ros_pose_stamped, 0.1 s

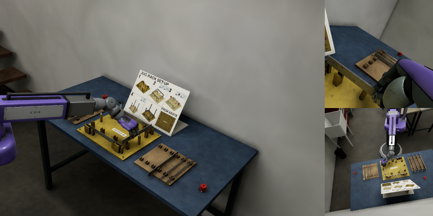R 759 -5 79, 27 3 -96, 53 -84 12, 0, tips 15 44 120, 20 57 121, 3 55 122, -13 53 119, -27 55 107. Base. Camera 113 -1299 1105, 46 73 -50, 87 -49 9
pose: {position: {x: 0.7586, y: -0.0050, z: 0.0786}, orientation: {x: 0.950, y: 0.280, z: 0.135, w: 0.025}}
gripper: {position: 0.0000}
thumb: {thumb_x: 0.0152, thumb_y: 0.0435, thumb_z: 0.1205}
index: {index_x: 0.0197, index_y: 0.0571, index_z: 0.1214}
middle: {middle_x: 0.0034, middle_y: 0.0545, middle_z: 0.1222}
ring: {ring_x: -0.0129, ring_y: 0.0530, ring_z: 0.1191}
little: {little_x: -0.0272, little_y: 0.0545, little_z: 0.1071}
base: {forward: 0.0000, left: 0.0000, turn_left: 0.000}

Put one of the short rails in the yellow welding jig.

pose: {position: {x: 0.7599, y: -0.0038, z: 0.0782}, orientation: {x: 0.950, y: 0.281, z: 0.136, w: 0.024}}
thumb: {thumb_x: 0.0170, thumb_y: 0.0654, thumb_z: 0.1086}
index: {index_x: 0.0199, index_y: 0.0411, index_z: 0.1153}
middle: {middle_x: 0.0041, middle_y: 0.0474, middle_z: 0.1185}
ring: {ring_x: -0.0124, ring_y: 0.0521, ring_z: 0.1188}
little: {little_x: -0.0272, little_y: 0.0544, little_z: 0.1072}
